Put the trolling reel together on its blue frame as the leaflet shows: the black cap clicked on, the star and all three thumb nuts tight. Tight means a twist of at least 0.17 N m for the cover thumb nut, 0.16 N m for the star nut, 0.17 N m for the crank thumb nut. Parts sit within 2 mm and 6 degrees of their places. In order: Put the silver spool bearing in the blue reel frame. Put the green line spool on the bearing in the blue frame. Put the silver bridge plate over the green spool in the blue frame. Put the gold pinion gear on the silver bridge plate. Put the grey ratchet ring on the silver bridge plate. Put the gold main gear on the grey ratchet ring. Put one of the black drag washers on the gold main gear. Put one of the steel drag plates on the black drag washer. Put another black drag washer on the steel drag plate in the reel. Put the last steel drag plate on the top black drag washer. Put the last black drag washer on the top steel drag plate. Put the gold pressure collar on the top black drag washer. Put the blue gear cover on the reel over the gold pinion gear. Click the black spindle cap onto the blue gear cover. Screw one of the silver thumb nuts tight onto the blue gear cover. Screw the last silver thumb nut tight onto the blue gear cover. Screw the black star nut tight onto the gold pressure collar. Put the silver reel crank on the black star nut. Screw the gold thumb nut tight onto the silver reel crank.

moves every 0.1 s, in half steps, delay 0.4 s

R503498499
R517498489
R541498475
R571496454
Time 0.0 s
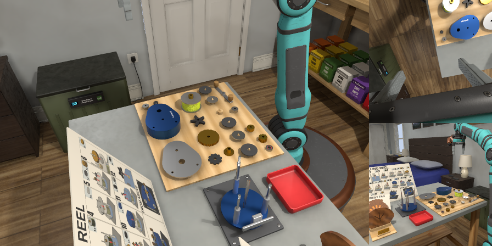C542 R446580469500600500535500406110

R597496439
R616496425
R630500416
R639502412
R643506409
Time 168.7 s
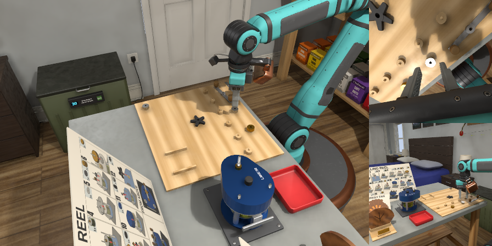C542 R534651443500600500520500598038

hold
R500506500
hold
hold
hold
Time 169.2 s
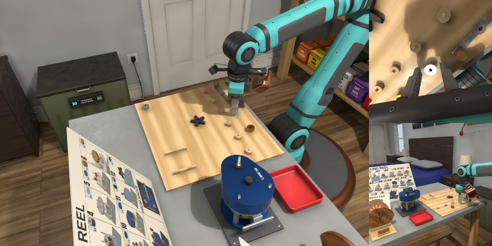C542 R534660443500600500521500598038

R502498501500500500477
hold
hold
hold
hold
hold
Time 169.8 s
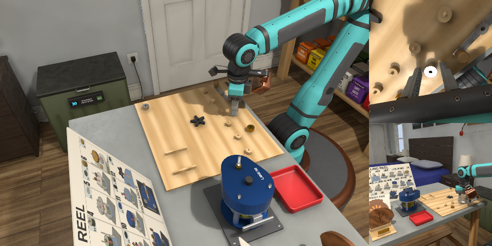C542 R534661443500600500521500598024

R500482500
R500466500
R500446500
R500438500
R502452501
R500470500
hold
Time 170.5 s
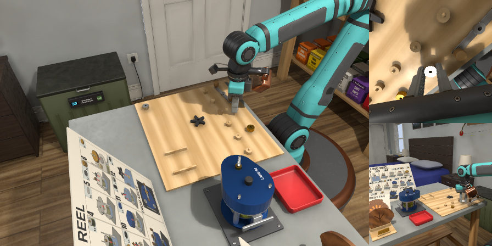C542 R534655443500600500521500598023

hold
hold
hold
R501468494500492500500
R500436484500484500500
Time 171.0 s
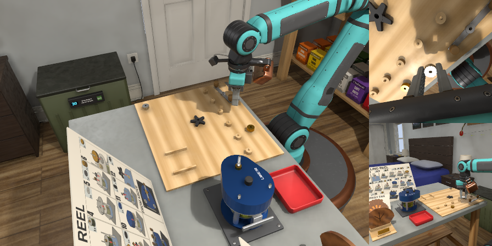C542 R534651443500600500521500598023

R495404459500474500500
R493392430500468500500
R487394395500462500500
R484404366500460500500
R482422345500458500500
R481438330498456499500
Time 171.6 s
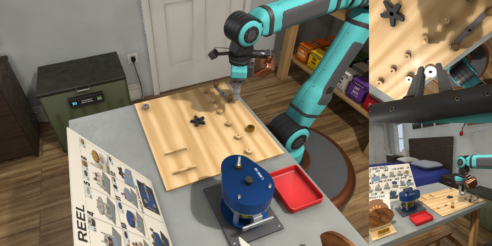C542 R533639438500600500510500599023

R480452323498456499500
R480462320498456499500
R481472319498456499500
R481480319498456499500
R482486317498456499500
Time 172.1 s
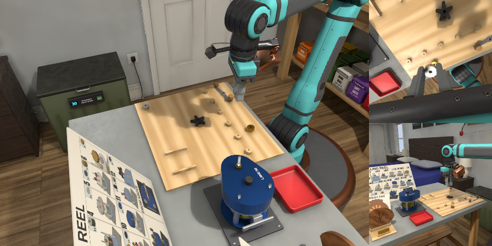C542 R530623409500600501482499598023

R480490316498456499500
R480494316498456499500
R479498318498458499500
R479506329498460499500
R482518345498464499500
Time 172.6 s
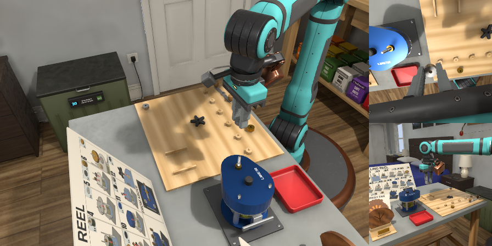C542 R526619373500600501454499589023

R487534377498470499500
R492546411498480499500
R496538450497488501500
hold
R499508493
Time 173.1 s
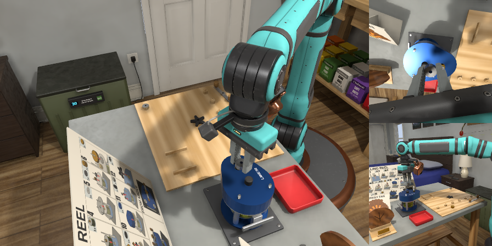C542 R522621341501600501432499573023

hold
hold
hold
hold
hold
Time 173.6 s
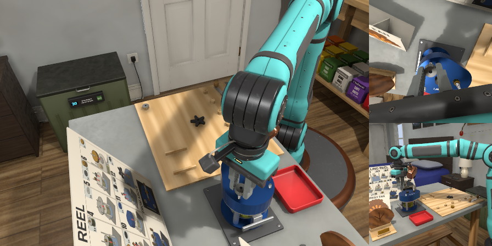C542 R522626334500600500428500570023

R502496505
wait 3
R501496503
hold
hold
R501502503501500498500
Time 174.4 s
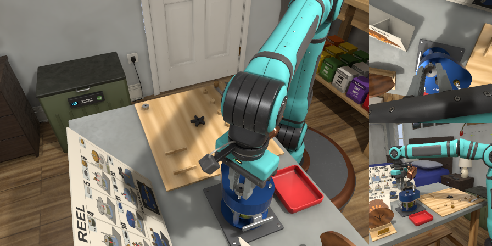C542 R522626334500600500428500570023

R501506503
R501512503
R501514503
R501516503
R501516503
R501512503
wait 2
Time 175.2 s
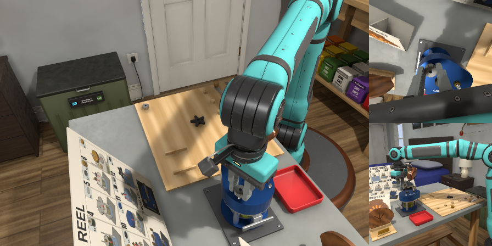C542 R522628334501600501428500570023

hold
R501500503502544501500
R501500503502590501500
R501500503500626500500
R501500503500642500500
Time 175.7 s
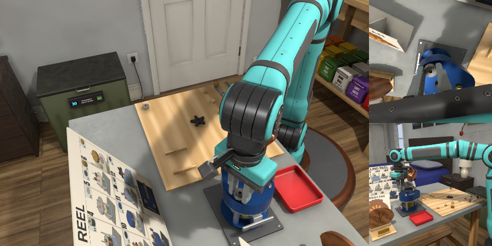C542 R522630334501600501428500570023

R501500503500646500500
R502500501500648500500
R502500501500648500500
R502500501500648500500
R502500501500648500500
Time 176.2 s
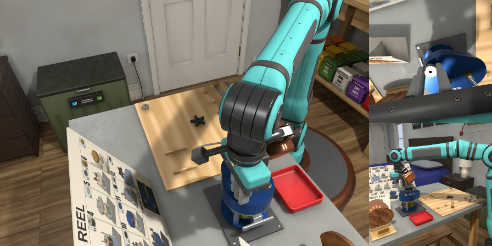C542 R522630334501600500485500599023

R502500501500648500500
R502500501500650500500
R502500501500650500500
R502500501500648500500
R500500500500648500500
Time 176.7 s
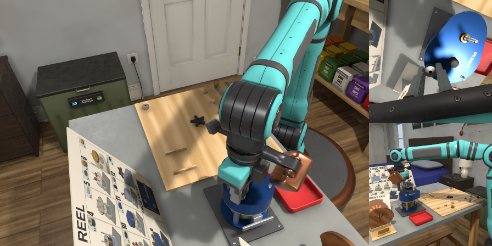C542 R522630334501600499575500566023

R500500500499648502500
R500500500499648502500
R499500502499648502500
R499500502499650502500
R499500502499650502500
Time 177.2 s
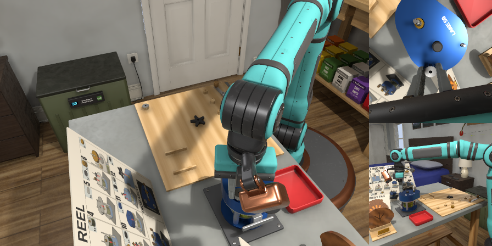C542 R522630334500600499596500471023

R499500502499650502500
R499500502500648500500
R499500502500648500500
R499500502502648501500
R501500503502650501500
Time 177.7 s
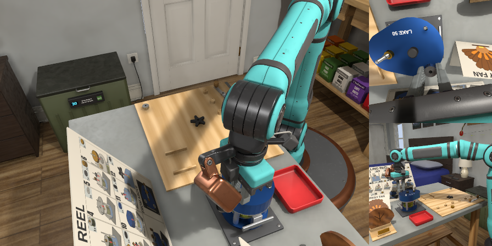C542 R522630334499600499527500404023

R501500503502650501500
R501500503502648501500
R501500503502648501500
R501500503500648500500
R501500503500628500500
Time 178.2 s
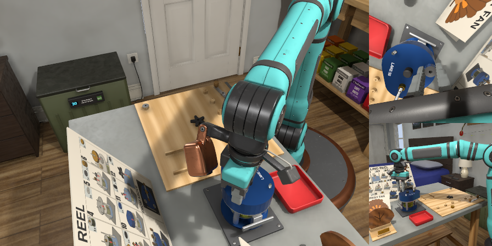C542 R522630334499600500433500426023

R501498503500586500500
R501498503500546500500
hold
hold
hold
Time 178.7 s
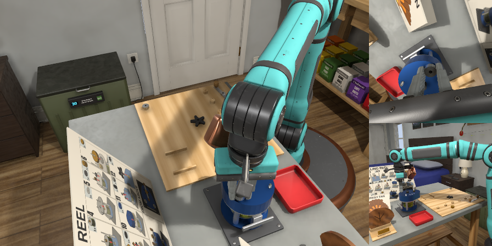C542 R522630334500600501401500512023

hold
R501500503500500500515
R501500503500500500508
hold
hold
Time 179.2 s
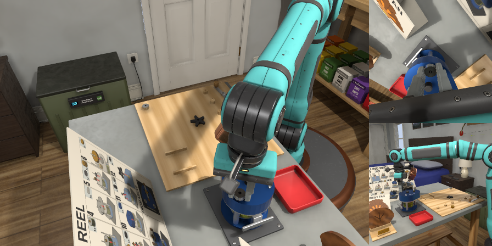C542 R522630334500600501403500525023

R501496503500480500500
R501496503498438499500
R501496503498396499500
R501496503498368499500
R501496503498358499500
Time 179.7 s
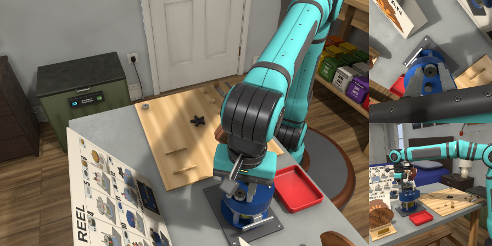C542 R522631334500600501403500525031

R501496503499354502500
R501498503499354502500
R503498504499352502500
R504498502500352500500
R502496501500352500500
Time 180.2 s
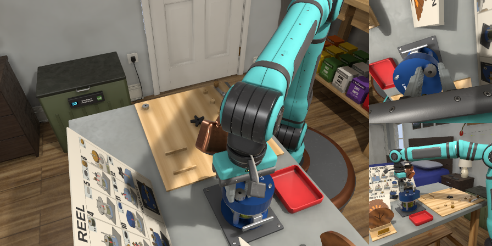C542 R522631334500600501412501453031

R501496503500354500500
R501496503498354499500
R501496503498354499500
R501496503498354499500
R501498503500352500500
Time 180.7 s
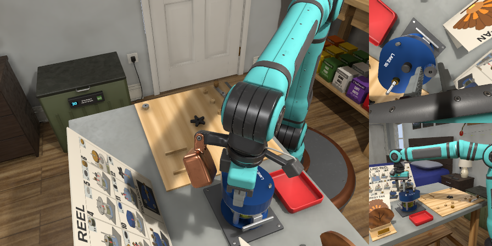C542 R522631334500600501492501400031

R501498503500352500500
R503498504500352500500
R501496503500354500500
R501496503498354499500
R501496503498354499500
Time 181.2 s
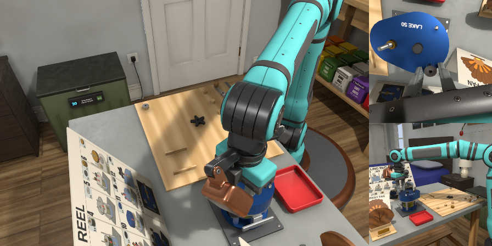C542 R522631334500600500580500440031

R501498503500352500500
R501498503500352500500
R502498501500352500500
R502496501500352500500
R501496503500354500500
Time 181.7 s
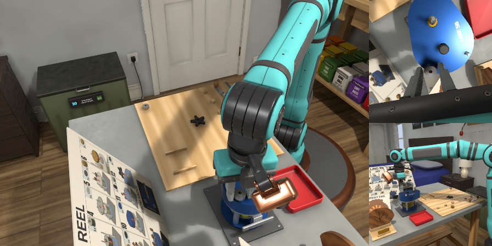C542 R522630334500600500594500535031

R501496503500354500500
R501498503502354501500
R501498503502352501500
R503498504502356501500
R503496504500388500500
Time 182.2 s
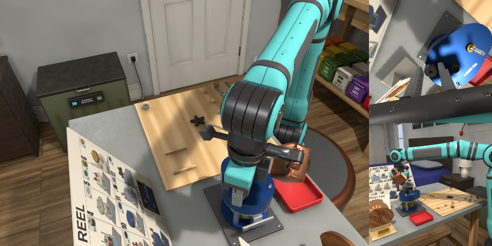C542 R522630334500600500520500598031

R503496504500432500484
hold
hold
hold
hold
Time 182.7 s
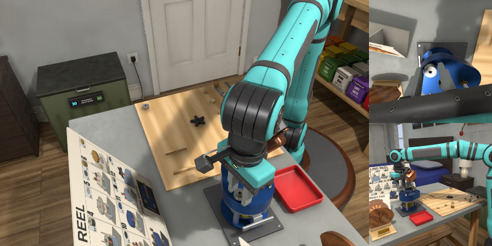C542 R522630334500600500434500575031

hold
R501498503500546500490
R501498503500590500500
R501498503500626500500
R501498503500640500500
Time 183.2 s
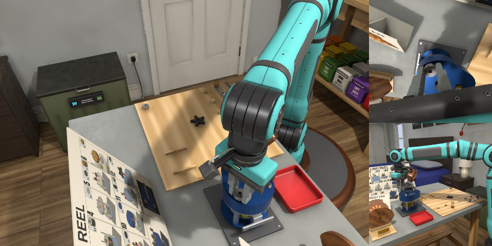C542 R522630334500600500428500570023

R501498503500644500500
R501498503500646500500
R501498503500648500500
R501498503500648500500
R501498503500648500500
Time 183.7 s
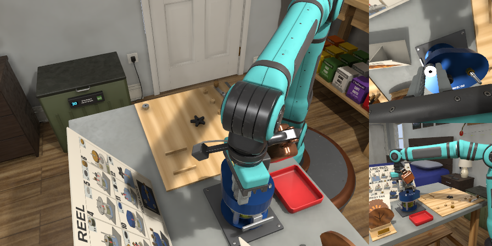C542 R522630334500600500496500600023

R501498503500646500500
R501498503500646500500
R501498503500646500500
R501498503500648500500
R501498503500648500500
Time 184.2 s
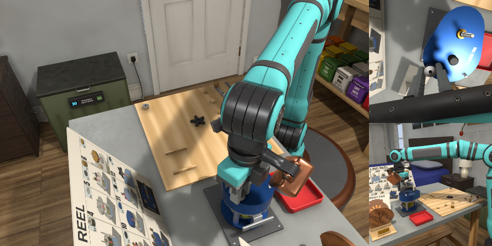C542 R522631334500600500582500557023

R501498503500648500500
R501498503500648500500
R501498503500648500500
R501498503500648500500
R501498503500646500500
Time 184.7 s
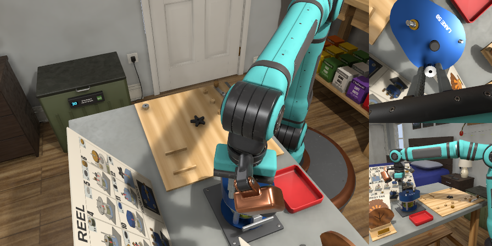C542 R522631334500600500592500461023

R501498503500646500500
R501498503500646500500
R501498503500648500500
R501498503500648500500
R501498503500648500500
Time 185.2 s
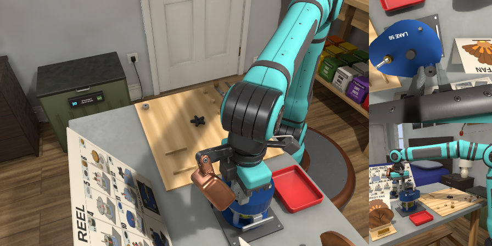C542 R522631334500600500516500401023

R501498503500648500500
R501498503500646500500
R501498503500646500500
R501498503500646500500
R501498503500628500500
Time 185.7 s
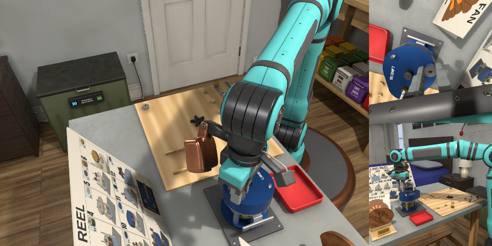C542 R522631334500600500425500434023

R501498503500586500500
hold
hold
hold
hold
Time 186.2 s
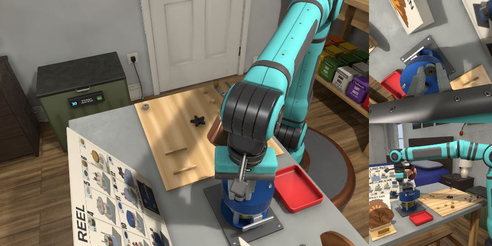C542 R522631334500600500402500518023

hold
R501498503500500500514
R501498503500500500509
hold
hold
R502496501500480500500
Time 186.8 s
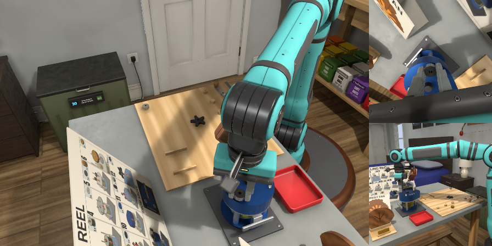C542 R522631334500600500403500525023

R502496501500438500500
R501496503500396500500
R501498503500370500500
R501498503500358500500
R501498503500354500500
